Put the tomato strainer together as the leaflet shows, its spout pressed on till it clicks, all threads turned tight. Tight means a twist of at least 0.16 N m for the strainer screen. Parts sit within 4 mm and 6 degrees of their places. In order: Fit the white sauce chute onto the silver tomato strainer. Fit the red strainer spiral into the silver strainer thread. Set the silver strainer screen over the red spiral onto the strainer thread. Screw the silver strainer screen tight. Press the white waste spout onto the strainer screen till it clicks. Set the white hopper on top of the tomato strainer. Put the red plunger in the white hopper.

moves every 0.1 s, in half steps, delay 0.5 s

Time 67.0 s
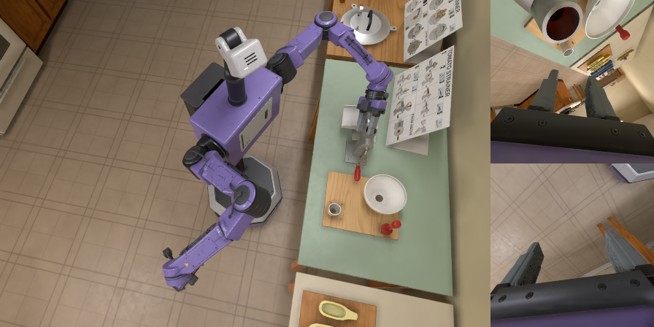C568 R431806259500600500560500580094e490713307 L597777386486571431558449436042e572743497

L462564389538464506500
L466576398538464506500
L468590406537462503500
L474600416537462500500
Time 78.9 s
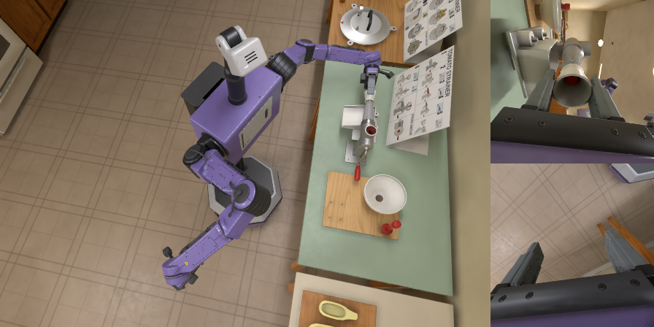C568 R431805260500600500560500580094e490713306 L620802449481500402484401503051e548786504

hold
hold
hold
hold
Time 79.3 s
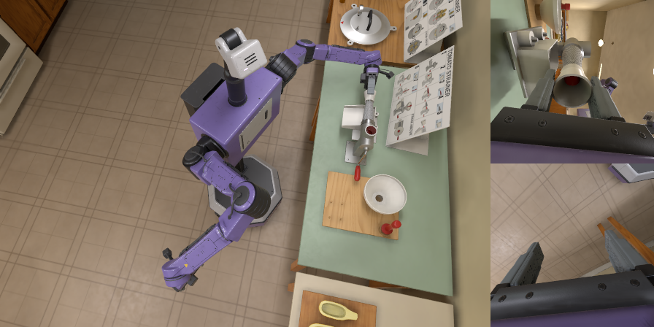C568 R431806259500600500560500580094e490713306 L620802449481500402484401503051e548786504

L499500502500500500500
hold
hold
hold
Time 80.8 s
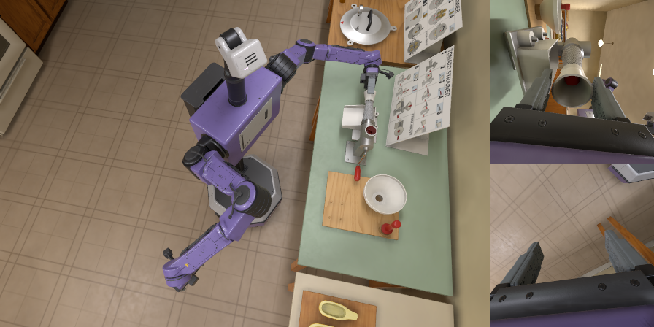C568 R432806259500600500560500580094e490713307 L620802449482500402484401503064e548786504

L513494562
L517472576508500498500
L514444565517500498500
L508410539528502495500
L502392508537502496500
L503408458542500494500
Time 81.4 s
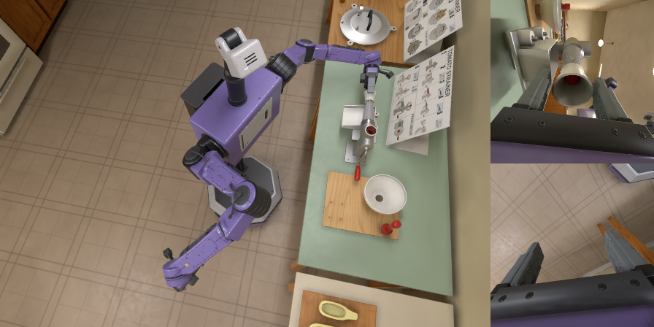C568 R432806259500600500560500580094e490713307 L621802452482500402484401503064e549784504

L506440416542500494500e509476505
L511480384542500494500
L512504373542498494500
L511516368543498492500
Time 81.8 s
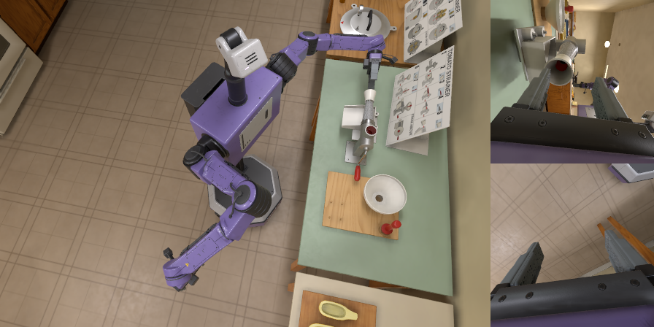C568 R432805259500600500560500580094e490713307 L623790463482513403482402491064e549774509

L509516367543498492500
L509512367543498492500
L509512367542498494500
L511512368542498494500
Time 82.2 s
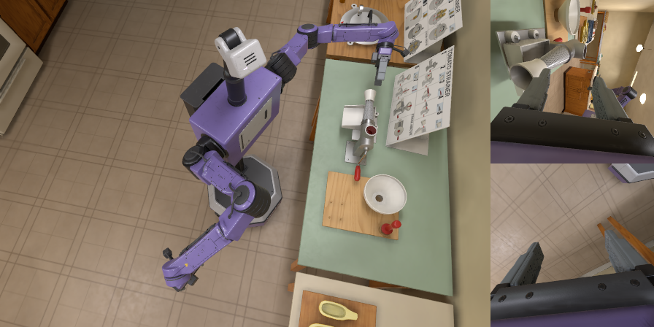C568 R432806259500600500560500580094e490713307 L624780447482540410479409463064e553769510

L511512371543496492500
L511510371542496491500
L511510371542496491500
L511512371543496492500
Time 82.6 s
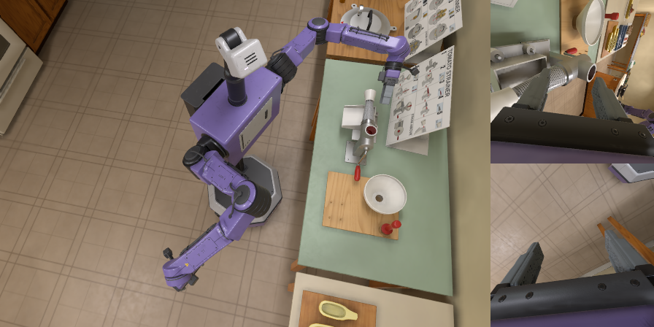C568 R432806259500600500560500580094e490713307 L626783422485565425475424439064e565753505

L513512372543496492468
L513518372543496490500
L513528376542496491500
L509556404542498491500
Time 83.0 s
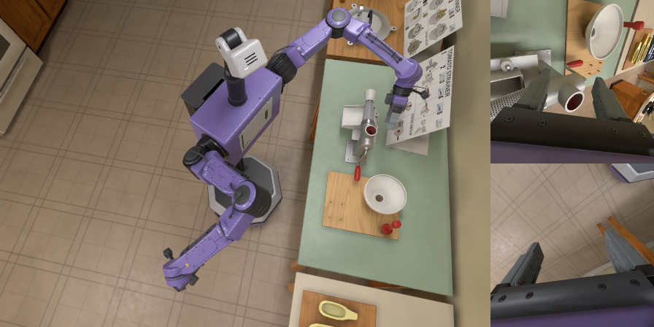C568 R432806259500600500560500580094e490713307 L628785397489584446474445420064e578729484

L506582437539498492500
L505590471533498491500
L506578494525498493500
L505546503515498495500
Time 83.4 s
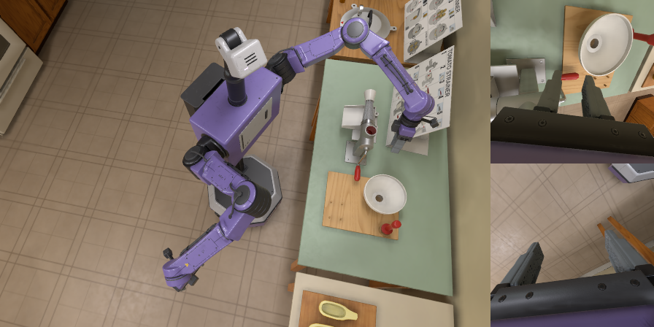C568 R432806259500600500560500580094e490713307 L630788373494596472473471408032e584719449

L504518505
hold
hold
hold
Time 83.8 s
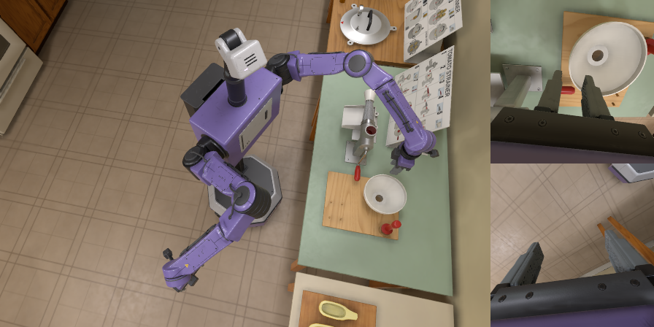C568 R432806259500600500560500580094e490713307 L631803361498600496473496404032e583725427

hold
hold
hold
hold
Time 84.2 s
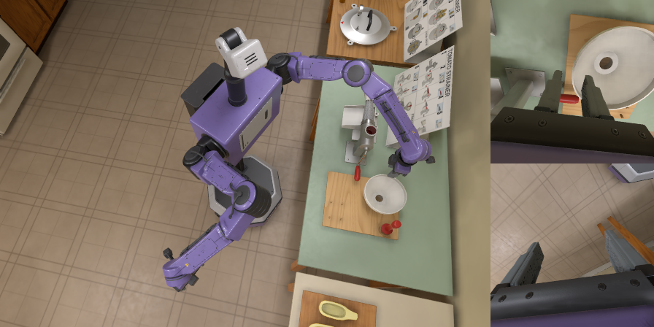C568 R432806259500600500560500580094e490713307 L632807362500600500474500403032e583727425

L500520500
L500538500
L498550499
L500548500
L500542500
L500534500
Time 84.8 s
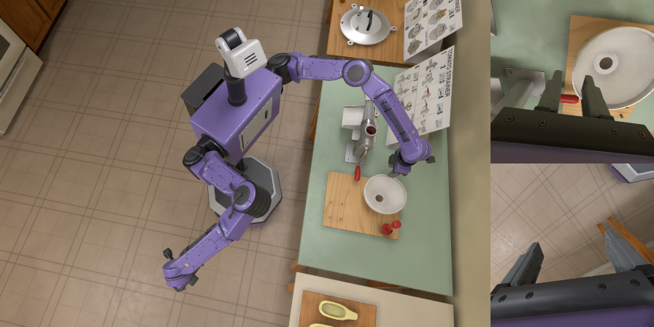C568 R432806259500600500560500580094e490713307 L632807362500600500474500403032e583727425

L500520500
hold
hold
hold
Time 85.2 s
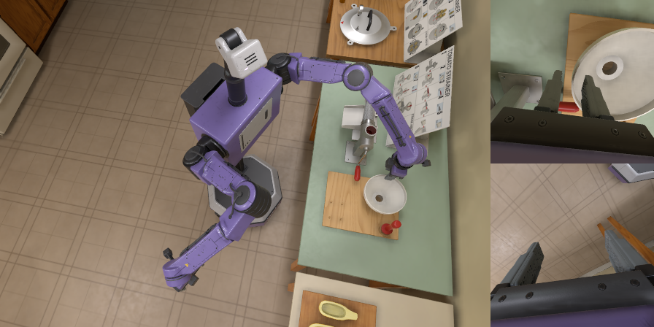C568 R432806259500600500560500580094e490713307 L632817362500600500474500403032e584731423

L500500500500500500468
hold
hold
hold
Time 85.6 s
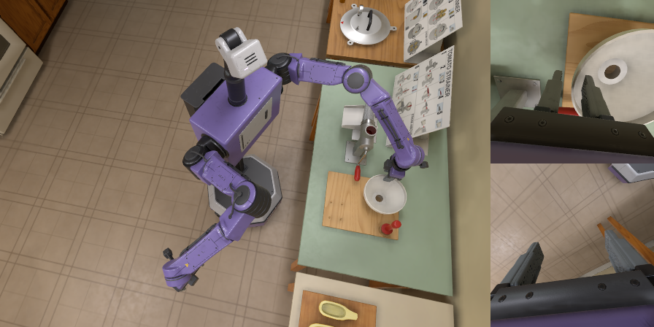C568 R432806259500600500560500580094e490713307 L632819362500600500474500403032e584733423

hold
hold
L500470500
L499438502e499472518
L499408511498506499500
